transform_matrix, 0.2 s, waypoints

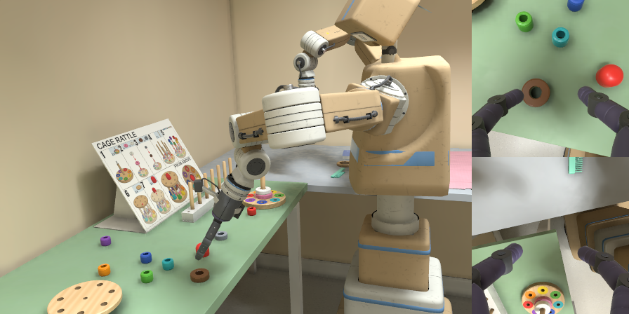R 326 -329 202, 0 0 -100, -97 26 0, 60, tips 0 -38 146, 0 38 146. L 389 423 68, 51 12 -85, 23 -97 1, 58, tips 0 38 146, 0 -37 146. Base. Camera -51 1206 495, 39 -89 -24, -92 -39 -7
right matrix: -0.262 -0.965 -0.001 0.326 -0.965 0.262 -0.003 -0.329 0.003 0.000 -1.000 0.202; gripper: 0.060; thumb: 0.000 -0.038 0.146; index: 0.000 0.038 0.146
left matrix: 0.831 0.231 0.507 0.389 0.200 -0.973 0.115 0.423 0.520 0.006 -0.854 0.068; gripper: 0.058; thumb: 0.000 0.038 0.146; index: 0.000 -0.037 0.146
base: 0.000 0.000 0.000

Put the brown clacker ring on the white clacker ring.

right matrix: -0.262 -0.965 0.000 0.326 -0.965 0.262 -0.002 -0.329 0.002 0.000 -1.000 0.202; thumb: 0.000 -0.039 0.146
left matrix: 0.822 0.258 0.508 0.388 0.220 -0.966 0.135 0.448 0.526 0.001 -0.851 0.047; gripper: 0.059
